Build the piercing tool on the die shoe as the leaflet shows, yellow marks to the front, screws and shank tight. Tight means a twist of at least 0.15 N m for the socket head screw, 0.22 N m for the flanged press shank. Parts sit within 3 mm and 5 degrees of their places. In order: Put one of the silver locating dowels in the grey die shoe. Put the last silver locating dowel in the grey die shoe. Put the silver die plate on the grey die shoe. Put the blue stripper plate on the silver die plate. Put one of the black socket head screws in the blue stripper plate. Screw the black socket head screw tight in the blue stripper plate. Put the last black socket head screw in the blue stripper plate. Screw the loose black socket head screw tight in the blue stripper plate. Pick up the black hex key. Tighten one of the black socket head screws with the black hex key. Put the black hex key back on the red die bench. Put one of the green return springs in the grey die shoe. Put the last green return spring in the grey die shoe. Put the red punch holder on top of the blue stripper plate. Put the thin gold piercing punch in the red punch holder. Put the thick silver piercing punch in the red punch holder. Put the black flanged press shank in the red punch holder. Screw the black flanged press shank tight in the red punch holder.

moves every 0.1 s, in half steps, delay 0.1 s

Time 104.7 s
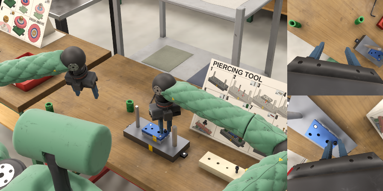C536 R509767562500600499593500537020e602724477 L434740587508595529596500472068e307712558

R500498498500388500500
R500498498500388500500
R500496498500390500500
R500496496500390500500
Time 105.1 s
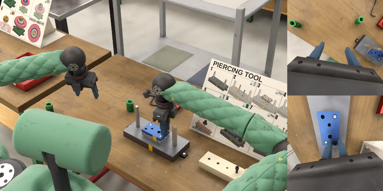C536 R509767562500600500537500593020e602724477 L434740587508595529596500472068e307712558

R500496496500388500500
R502498498500390500500
R500498498500390500500
R500498498500390500500
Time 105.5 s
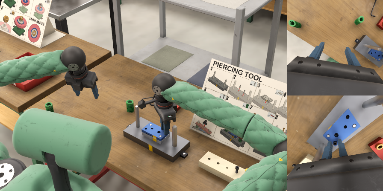C536 R509767562501600500458500591020e602725477 L434740587508595529596500472068e307712558

R500498496500390500500
R500498496500390500500
R500496496500388500500
R500496498498390500500
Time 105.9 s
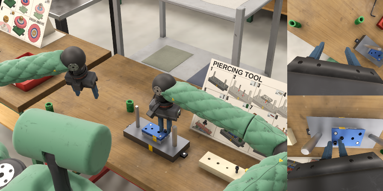C536 R509767561500600500405500532020e602725477 L434740587508595529596500472068e307712558

R500498498500390500500
R500498498500388500500
R500496496500410500500
R500496496500452500500
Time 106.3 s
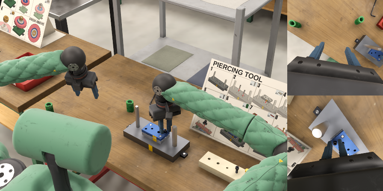C536 R509767562500600500411500454020e602726477 L434740587508595529596500472068e307712558

hold
hold
hold
R500496498500514500480
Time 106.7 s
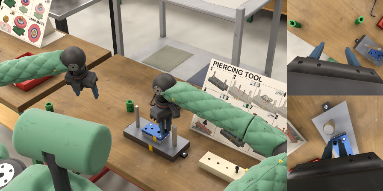C536 R509767561500600500423500436020e602726477 L434740587508595529596500472068e307712558

R500496498500532500500e497496510
R500496498500566500500
R500498498500596500500
R500498498500612500500
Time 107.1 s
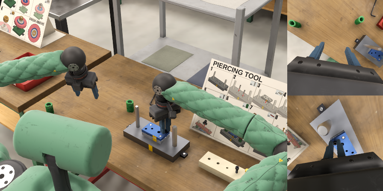C536 R509767562500600500410500457012e602725477 L434740587508595529596500472068e307713558

R500498498500614500500
R500498498500614498500
R500498498500616498500
R500498498502614500500
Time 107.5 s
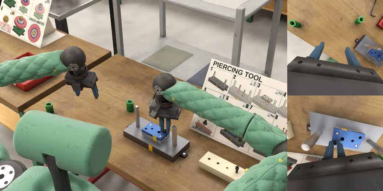C536 R509767562500600499407500537012e602725477 L434739587508595529596500472068e307712558

R500498498502614500500
R500498498502614500500
R500498498502614500500
R500498498500614500500
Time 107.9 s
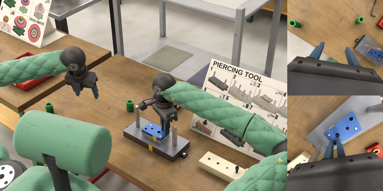C536 R509767561500600499464501593012e602725477 L434740587508595529596500472068e307713558

R500498498502614500500e498498504
R500498498502616500500
R500498498502616500500
R500498498500614500500
